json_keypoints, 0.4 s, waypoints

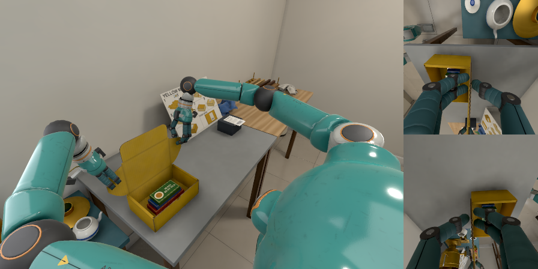R 626 -165 182, 0 34 -94, -100 0 0, 6, tips 0 -11 143, 12 13 144, -12 12 145. L 623 142 180, 0 -34 -94, 100 1 0, 3, tips 0 9 142, 12 -11 144, -12 -12 144. Base. Camera 91 332 679, 53 -65 -54, -77 -64 2
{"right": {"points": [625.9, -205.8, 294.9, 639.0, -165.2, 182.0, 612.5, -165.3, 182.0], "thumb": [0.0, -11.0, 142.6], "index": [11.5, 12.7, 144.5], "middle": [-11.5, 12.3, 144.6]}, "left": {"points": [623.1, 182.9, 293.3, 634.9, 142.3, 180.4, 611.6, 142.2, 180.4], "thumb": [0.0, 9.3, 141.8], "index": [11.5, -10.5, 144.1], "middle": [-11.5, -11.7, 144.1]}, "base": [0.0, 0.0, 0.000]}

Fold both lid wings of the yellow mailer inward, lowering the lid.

{"right": {"points": [625.6, -205.8, 295.5, 638.9, -165.2, 182.6, 612.2, -165.2, 182.6], "thumb": [0.0, -12.6, 145.4], "index": [11.5, 11.1, 146.5], "middle": [-11.5, 10.8, 146.6]}, "left": {"points": [622.7, 183.3, 293.9, 633.1, 142.7, 181.0, 612.9, 142.6, 181.0], "thumb": [0.0, 4.4, 140.6], "index": [11.5, -6.2, 143.1], "middle": [-11.5, -6.8, 142.9]}, "base": [0.1, 0.0, 0.000]}
